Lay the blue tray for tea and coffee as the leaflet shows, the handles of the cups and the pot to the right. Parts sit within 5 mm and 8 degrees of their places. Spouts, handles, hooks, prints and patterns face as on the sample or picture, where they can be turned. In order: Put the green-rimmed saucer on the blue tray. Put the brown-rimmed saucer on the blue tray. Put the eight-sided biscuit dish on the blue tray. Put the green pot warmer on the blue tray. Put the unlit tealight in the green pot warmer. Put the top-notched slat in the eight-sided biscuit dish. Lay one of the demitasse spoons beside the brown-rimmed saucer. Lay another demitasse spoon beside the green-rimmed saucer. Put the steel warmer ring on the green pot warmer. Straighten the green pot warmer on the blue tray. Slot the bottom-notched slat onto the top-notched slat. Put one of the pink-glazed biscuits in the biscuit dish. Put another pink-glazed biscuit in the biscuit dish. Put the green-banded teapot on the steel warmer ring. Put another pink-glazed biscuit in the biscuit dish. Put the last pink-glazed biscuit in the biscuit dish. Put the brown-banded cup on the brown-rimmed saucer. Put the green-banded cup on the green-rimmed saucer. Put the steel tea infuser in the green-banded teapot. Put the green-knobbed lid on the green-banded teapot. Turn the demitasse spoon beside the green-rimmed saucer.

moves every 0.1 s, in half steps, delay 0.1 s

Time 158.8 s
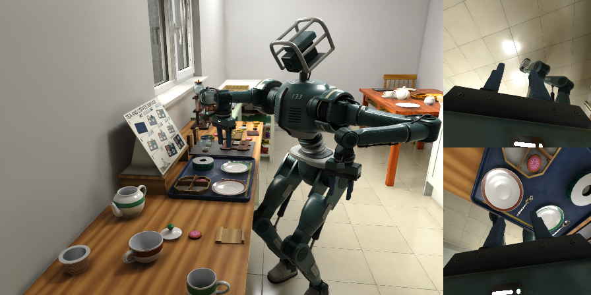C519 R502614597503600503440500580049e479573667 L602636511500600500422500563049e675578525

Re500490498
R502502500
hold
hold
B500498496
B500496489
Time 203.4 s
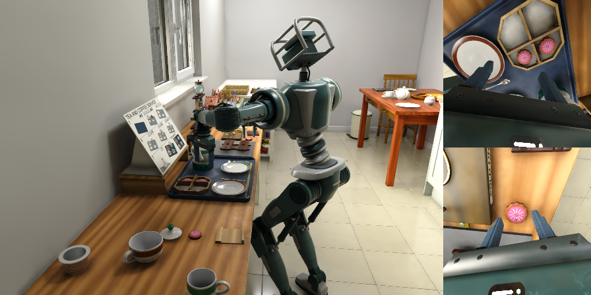C519 R543662772501600500598499519057e607591739 L477636595499600500433500574090e502566526

R500514500
R500508500
hold
hold
hold
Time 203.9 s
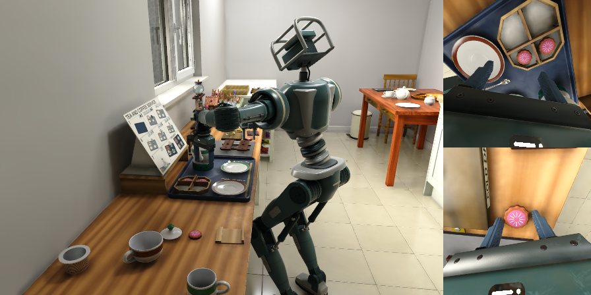C519 R543666772501600500598499519057e606593738 L477636595499600500433500574090e502566526

R500500500500500500491
hold
hold
hold
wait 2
R500500500500500500497
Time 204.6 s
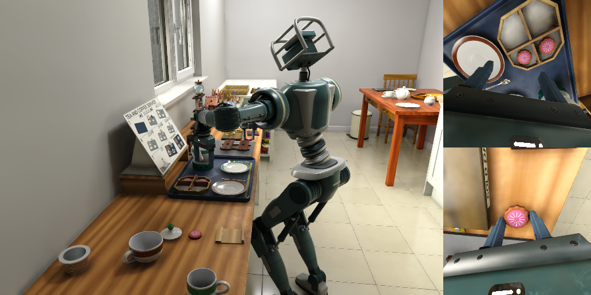C519 R543666772501600500598499519048e606593738 L477636595499600500433500574090e502566526

hold
hold
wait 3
R500480502
R502460500
R504442500
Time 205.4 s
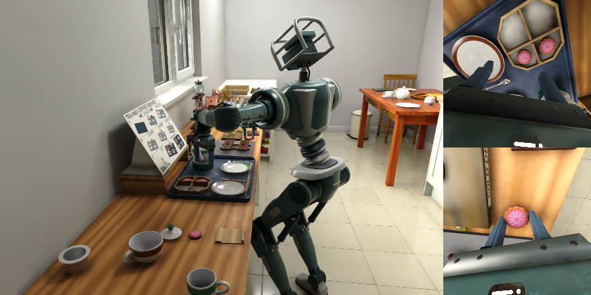C519 R543663772501600500598499519045e607592738 L477636595500600500433500574090e502566526

R506436499
R510426499
R514420498
R518416498
R523414497
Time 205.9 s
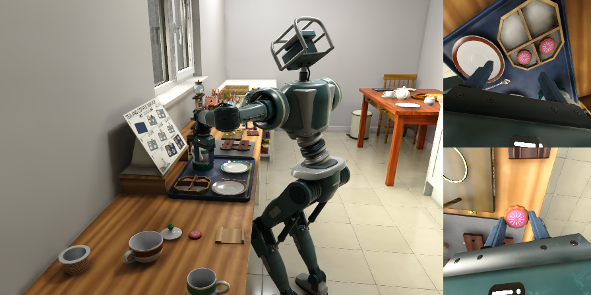C519 R546644772501600500598499519045e612584741 L477636595500600500433500574090e502566526

R525416495
R525422495
R523434497
R516448498
R508470499
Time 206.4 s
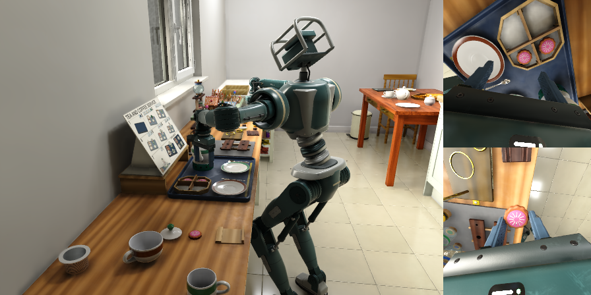C519 R552624771501600500598499519045e620575744 L477636595500600500433500574090e502566526

hold
hold
hold
hold
B499503506
B498508516
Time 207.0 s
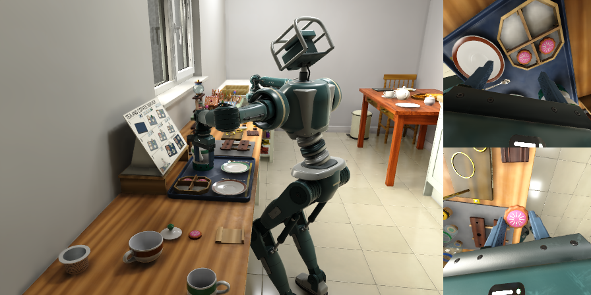C519 R552621771501600500598499519045e621573744 L477635595499600500433500574090e502566526

B496514528
B494519539
B491523549
B490527557
B489531564
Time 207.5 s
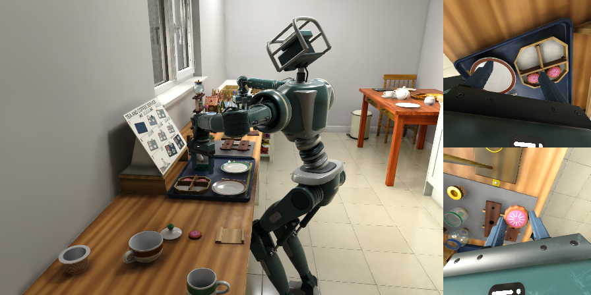C519 R527621755502600500595499532045e602573739 L477635570500600499424500564090e509566509

B488533570
B487535573
B487536575
B487535575
B487534573
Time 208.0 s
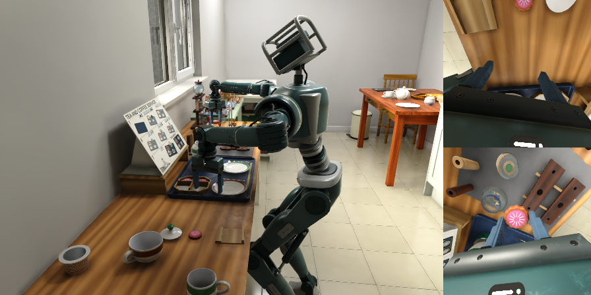C519 R485621714502600500583498556045e563573719 L486636523500600499409500542090e533566473

B488532568
B489530562
B490526555
B492522546
R502500502 B494517536
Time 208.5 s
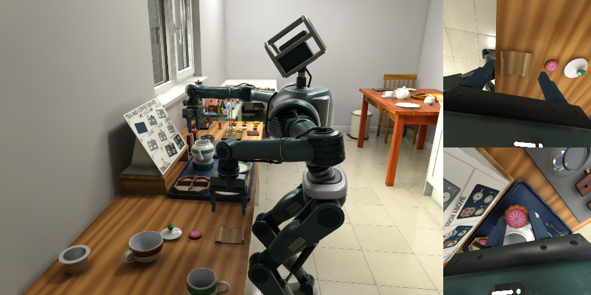C519 R459621670502600501567498574045e532573692 L504636484500600500402500519090e564566446

B497512524
B498506513
hold
hold
hold
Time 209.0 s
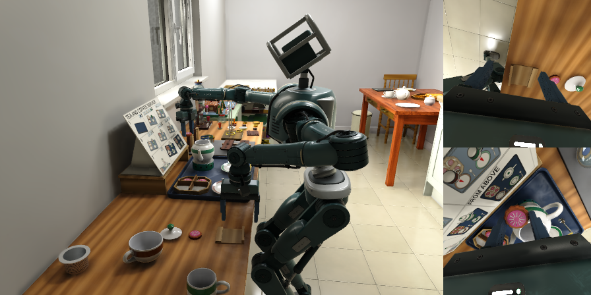C519 R454621658501600501562498578045e524573681 L511635475500600499401500513090e575566439

hold
hold
hold
R509500459500504500500
R520500416500508500500
R524500396500510498500
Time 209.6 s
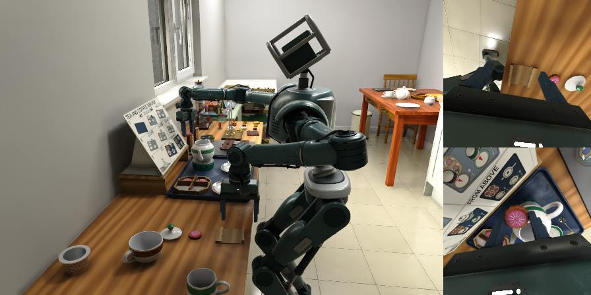C519 R455621655501600501563499577045e524573681 L511635475500600499401500513090e575566439

R522500398498510498500
R522502400498510498500
R524504400498510498500
R524512400498510498500
R521520402498508500500
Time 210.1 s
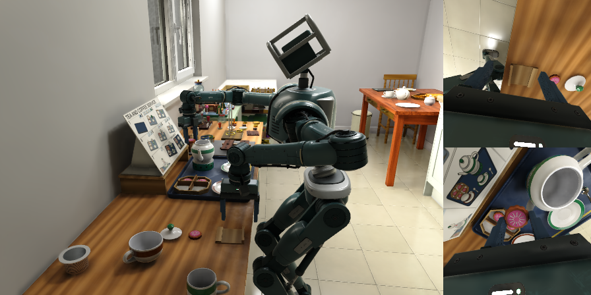C519 R461622628503600500570498571045e518574674 L511636475500600499401500513090e575566439

R521530406498508500500
R520538410498510500500
R520546410498510498500
R520550412500508498500
R518554417500508500500
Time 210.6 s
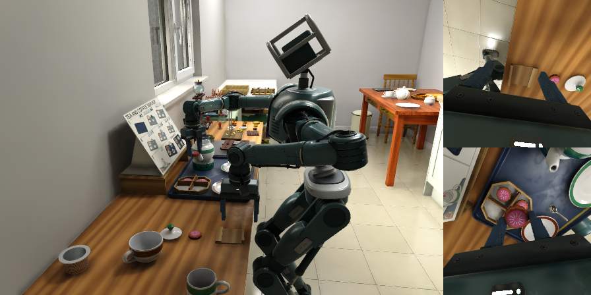C519 R467630602504600499576498565045e511579662 L511635475500600499401500513090e575566439

R517560423498506500500
R513564437498506500500
R509564453
R507554473500502500500
R504540486498502500500
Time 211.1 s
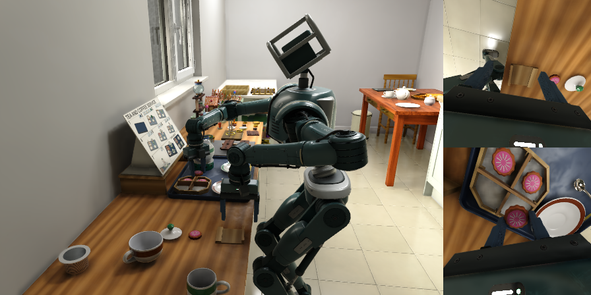C519 R471647584504600498580498561045e507588649 L511636475500600499401500513090e575566439

R500520496
R500506498
hold
hold
R500510502502500500500
